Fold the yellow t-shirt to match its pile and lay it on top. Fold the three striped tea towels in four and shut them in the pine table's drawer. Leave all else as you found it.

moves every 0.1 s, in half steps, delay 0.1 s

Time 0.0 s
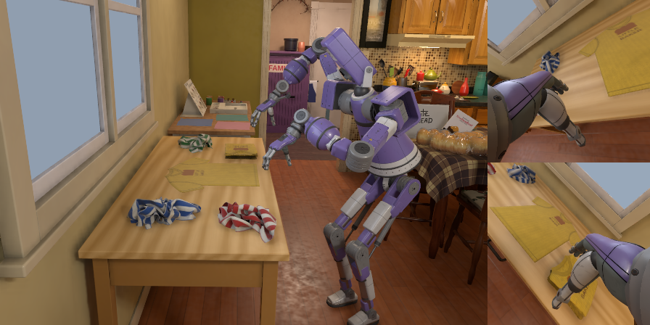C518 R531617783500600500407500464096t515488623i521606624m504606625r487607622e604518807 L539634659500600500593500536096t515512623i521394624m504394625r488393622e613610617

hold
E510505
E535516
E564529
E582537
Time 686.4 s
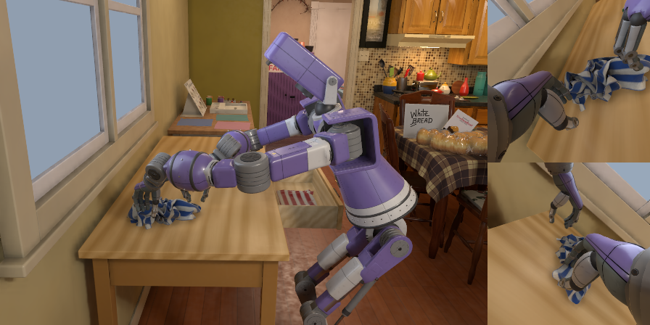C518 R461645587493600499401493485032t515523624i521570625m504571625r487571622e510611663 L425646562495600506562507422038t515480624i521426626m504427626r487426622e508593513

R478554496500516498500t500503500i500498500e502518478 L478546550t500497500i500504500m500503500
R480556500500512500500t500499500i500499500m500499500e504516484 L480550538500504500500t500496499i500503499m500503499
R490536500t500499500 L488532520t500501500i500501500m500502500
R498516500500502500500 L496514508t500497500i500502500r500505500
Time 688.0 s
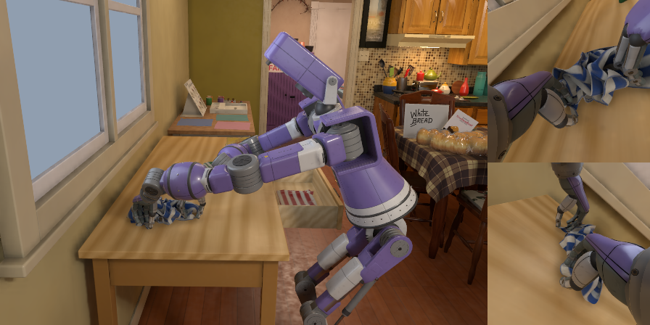C518 R457662588493600500400493495029t515525624i521568625m504569625r487570622e513618660 L421662572496600506559507420030t515476624i521431626m504430625r487430622e504601531

R500510500
Li500500499
R500508500 L500508500
R500506500
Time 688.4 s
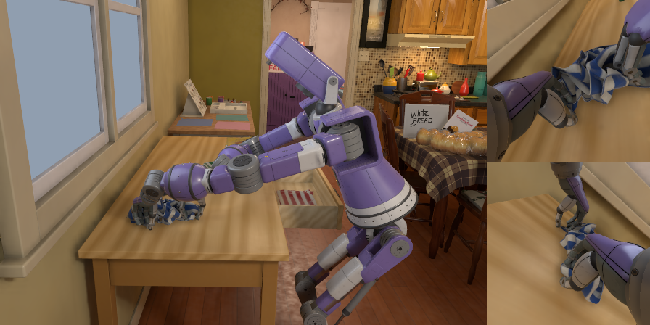C518 R457662588494600500400493495029t515525624i521568625m504569625r487570622e513618660 L421662572496600506559507420030t515476624i521431625m504430625r487430622e504601531

Rt500499501r500497500 Lt500499500r500503500
Rt501503500i500497500m500498500r500494500 L500506500t501492499i500503500m500502500r500505500
R500504500t501509498i500494499m500497499r500494500 Lt501486497i500507499m500503499
Rt502516496i499490498m501495499r500495500 L500506500t502483495i499509498m500504498
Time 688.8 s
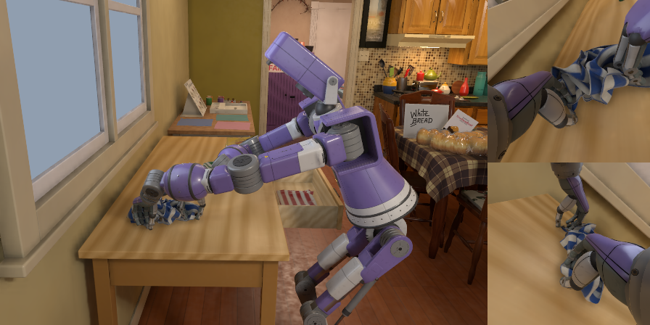C518 R457662588494600500400494495025t515527624i521566625m504568625r487565622e513618660 L421662572496600506559507420023t515470623i521433625m504432625r487435622e504601531

Rt501513497i500493498r500497500 Lt501487496i499508498m500505499r500502500
R500502500t501511497i500494498m500495499r500498500 Li500506499r500502500
R500502500i500495499m500496499r500497500 L502504498r500502500
R500504500t500503500i500497500 Lt500497500i500504500m500502500r500503500
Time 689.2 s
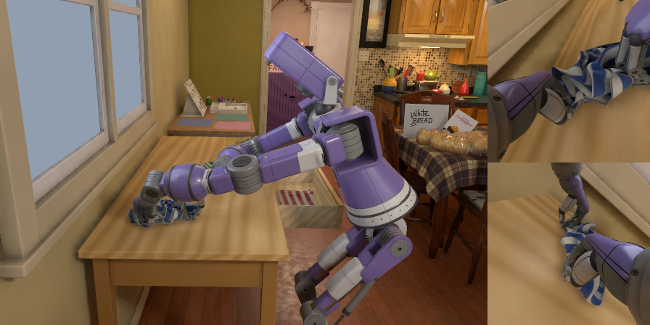C518 R457663588493600500400493495004t516541620i521558623m504562624r487561622e513618660 L421663572496600506559507420005t516458620i521440623m504437624r487437622e504601531

Rt499498501i500500501m500498500r500497500 L500506498t500500501i500502500
Rt499496502m500499501 L500506498498500500500t499503502i500501500m500501501r500503500
R500504500t499496502i500501501r500497500 Lt499504502i500500501r500503500
R500506500t500496502i500502501 Lt499505502i500499501
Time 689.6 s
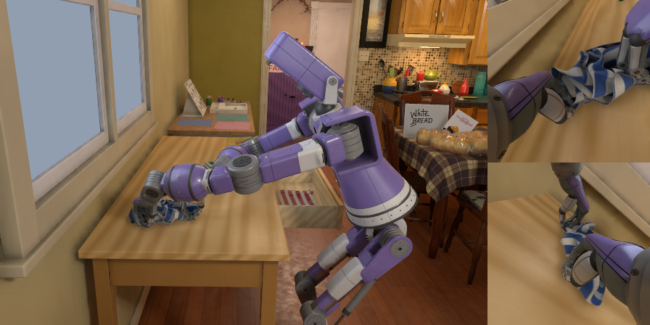C518 R457663588493600500400493495005t516539622i521557624m504561624r487558622e513618660 L421663572496600506559507419005t516459621i521441624m504438624r487440622e504601531

Rr500498500 L500508498t499505502
R500506500t500496501m500499500r500498500 Lr500502500
Rr500499500 Lr500501500
Rt499495502i500502501m500500501r500502500 Lt500503501i500498501r500499500
Rt499494502i500503501r500505500 L502506498i500497501m500498501r500497500
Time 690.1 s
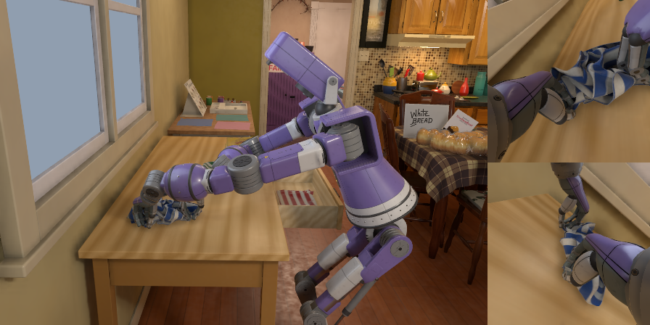C518 R457663588493600500400493495006t516538622i521558624m504561624r487556622e513618660 L421662572496600506559507419009t515464623i521441624m504438624r487442622e504601531

Rt499493502 Lt500497499i500500501m499500500r501500500
Rt499492502i500503501 Lt501490497i500504499m500502499r500501500
Lt501488496i500505498m500503499r500502500
R502506500t500496501i500501500r500497500 Lt501488496i500506498m500504499
